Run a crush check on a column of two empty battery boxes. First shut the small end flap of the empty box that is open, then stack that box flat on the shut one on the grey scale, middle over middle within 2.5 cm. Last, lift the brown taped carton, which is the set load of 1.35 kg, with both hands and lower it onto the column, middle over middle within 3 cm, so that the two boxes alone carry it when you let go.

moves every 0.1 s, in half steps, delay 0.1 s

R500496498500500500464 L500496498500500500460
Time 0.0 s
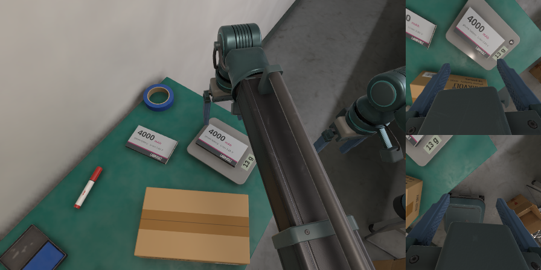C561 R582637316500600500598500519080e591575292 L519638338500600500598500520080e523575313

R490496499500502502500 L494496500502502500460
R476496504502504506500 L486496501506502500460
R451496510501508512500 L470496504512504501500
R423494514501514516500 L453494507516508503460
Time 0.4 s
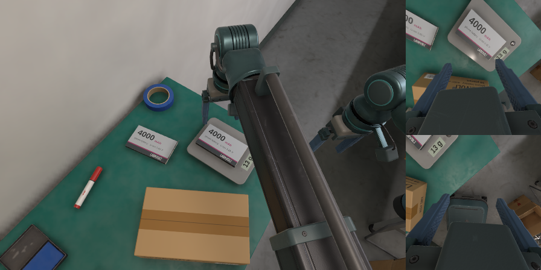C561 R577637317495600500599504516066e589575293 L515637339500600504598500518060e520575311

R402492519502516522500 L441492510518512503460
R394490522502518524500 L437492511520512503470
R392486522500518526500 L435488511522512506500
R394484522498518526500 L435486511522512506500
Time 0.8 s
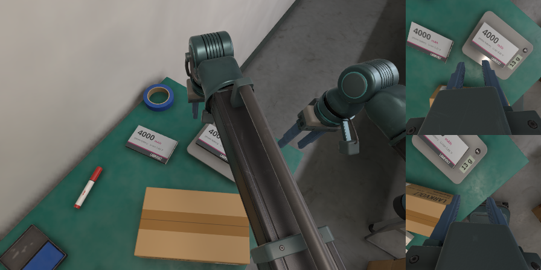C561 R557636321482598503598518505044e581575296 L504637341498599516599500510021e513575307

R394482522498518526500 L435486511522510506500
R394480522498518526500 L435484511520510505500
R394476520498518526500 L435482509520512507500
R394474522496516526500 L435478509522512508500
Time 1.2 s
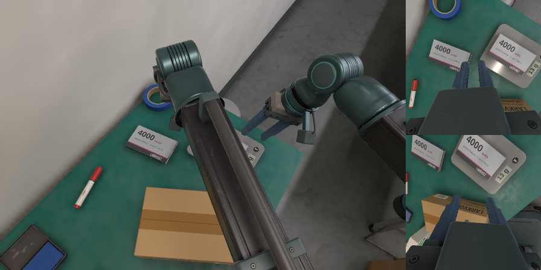C561 R534633327464593505593537491044e569575300 L489634344496595531600503502016e501575301

R394472520496516526500 L437478511520510507500
R394470522494516526500 L437476511520510507500
R398468523494516526500 L437474511520510507500
R398466523494516526500 L437472509519510509500
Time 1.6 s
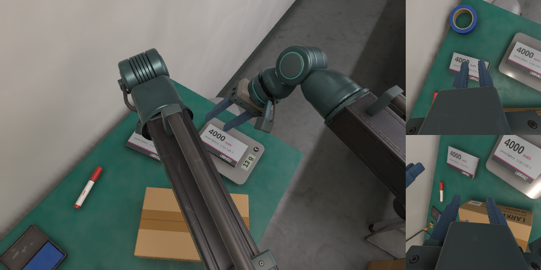C561 R511628332448585506583552478044e557575305 L475631347495589546599509495016e490575296

R398464521494514526500 L437472509519510509500
R398464521492514525500 L439472512519510509500
R402462521492514525500 L441470512519508509500
R406462519492512523500 L445470510519508509500
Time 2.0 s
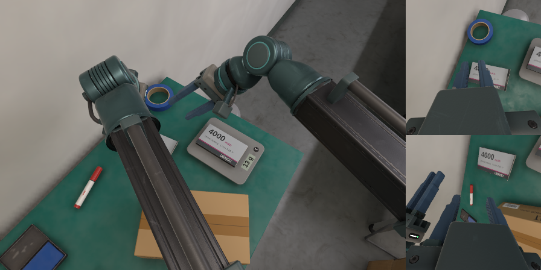C561 R485621337433573509567566465044e541574310 L459625350493580560598518489016e476574290

R425468515495508520500 L455474507516506507500
R451476510497506514500 L470480504510504505500
R476482504497504508500 L486486501506502504500
hold
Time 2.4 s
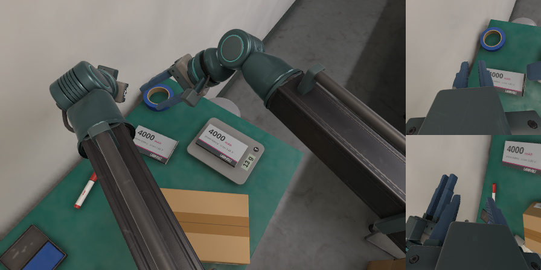C561 R473617340426567510558571460044e534574313 L452622351492575566596523487016e470574288

R502492498500500502500 L502494498
R502494498
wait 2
L502496498
R502502498e500506502 L502500498e498506502
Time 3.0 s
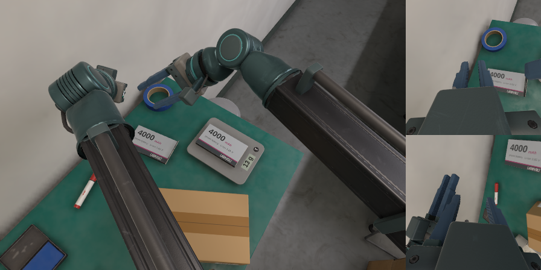C561 R473616340426566510558571460044e534574313 L452622351491575566596523487016e470574288

R502510498e500516502 L502510498e498516500
R502522498e500526502 L502520498e498526502
R502530498e500536502 L502530498e498536502
R502540498e498540502 L502540498e498540504
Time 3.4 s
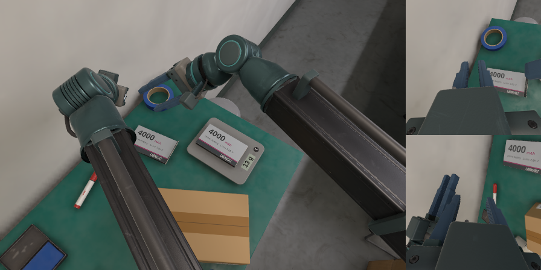C561 R473620340426566510558571460044e534577313 L452626351491574566596523487016e470577288

R502548498e496544502 L502548498e498544506
R502552498e494544504 L502552500e497544508
R504550498e496544502 L502550498e498544506
R504548498e498544502 L502548498e500544504
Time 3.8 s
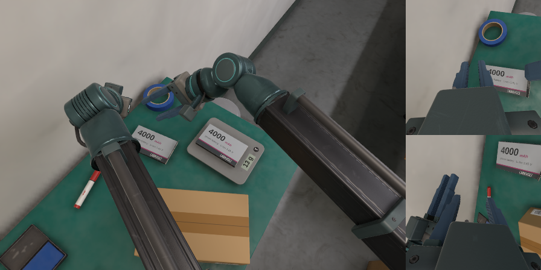C561 R473632340427567510559570459044e533590313 L452638351491576565596522486016e470590289

R502546498e498544502 L502546498e500544502
R502544498e498544502 L502544498e500544502
R502544498e500544502 L504544498e500544502
R502548500e498544504 L502548498e500544504
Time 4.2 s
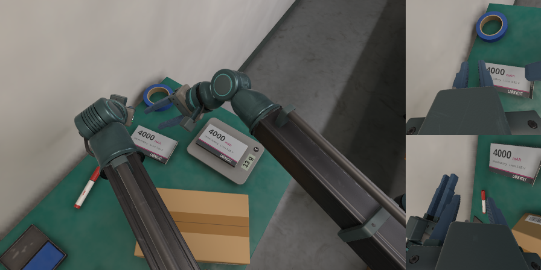C561 R473641340427567510559570459044e533597313 L452646351491576565596523486016e470597289

R502548500e498544504 L502548498e498544504
R502546498e498544502 L502546500e498544504
R502544498e500544500 L502544498e500544502
R502548498e498544502 L502548498e498544504
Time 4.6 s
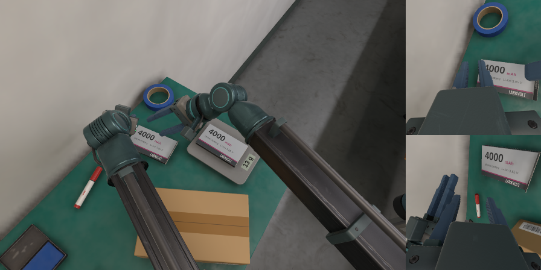C561 R473652340427567510559570459044e533610313 L452657351491576565596523486016e470610289

R502546498e500544502 L502546498e498544502
R502544498e500544502 L502546498e498544502
R502544498e500544502 L502544498e500544502
R502546498e500544502 L502544498e498544502
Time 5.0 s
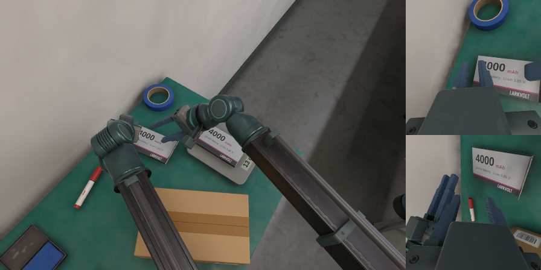C561 R473662340427567510559570459044e533620313 L452667351491576565596523486016e470620289

R502546498e498544502 L502546500e498544502
R502544500e500544502 L502544500e498544504
R502540500e502544502 L502540498e500544500
R502532498e506542500 L502532498e500542494
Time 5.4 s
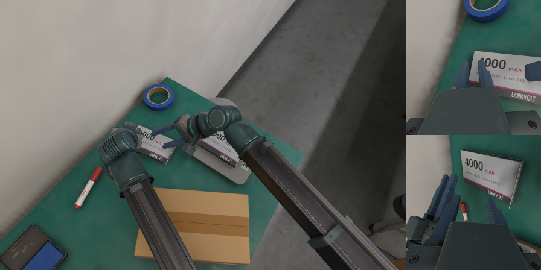C561 R473671340426567510559570459044e533627313 L452676351491575565596523486016e470627289

R502520498e504530500 L502520498e498530498
R502506498e500512502 L502506498e498512500
hold
hold
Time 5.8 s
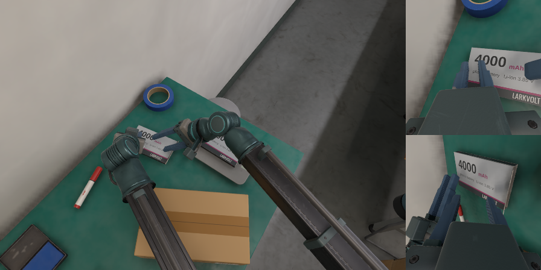C561 R473675340425566510558571460044e534633313 L452681351491574566596523487016e470633288

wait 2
R502498500 L502496500
R502498500500500498500 L502498500498500500500
R502500500 L502502500496500500500
R502500500500500496500 L502504500492500499500
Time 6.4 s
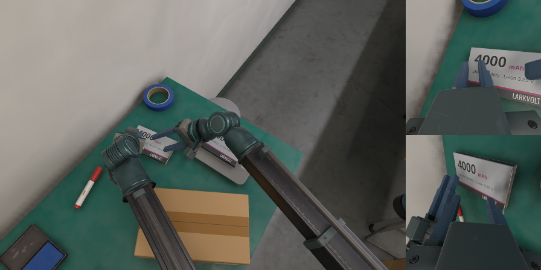C561 R473676340426567510558571460044e533634313 L452681351491575565596523487016e470634289

R502502502500498496500 L502506502492500499500
R502504502500498496500 L502506502492500499500
R502504502500500496500 L502508502492500497500
R502504500498500494500 L502506502492500497500
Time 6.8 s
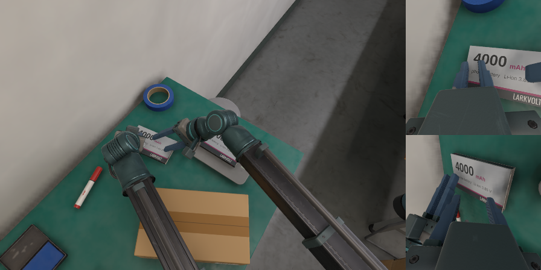C561 R473677341428569509561569460044e532633314 L452683352492579561597521485016e470633291

R502504500498500494500 L502504500494500500500
R502504500500500494500 L502502498494500500500
R500506498500500494500 L502500498496500500500
R500506498499500492500 L502500500496500500500
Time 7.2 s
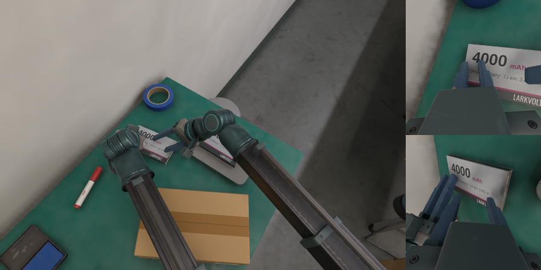C561 R473679341431572509564566460044e531634315 L452685352493582557597519484016e469634294

R502506500498500494500 L502500500496500500500
R502504500500500494500 L502502500494500500500
R500502498500500494500 L502502498494500500500
R502494500500500502500 L502494498502500500500
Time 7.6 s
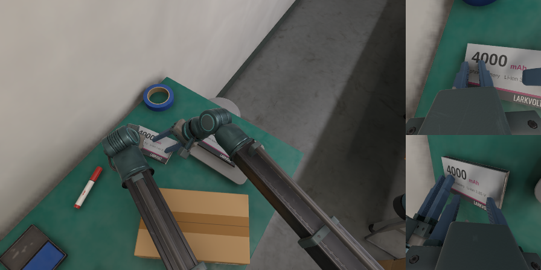C561 R473681341435576509567562459044e528633315 L452686352493584554597518484015e469633297

hold
hold
hold
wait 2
R504496496
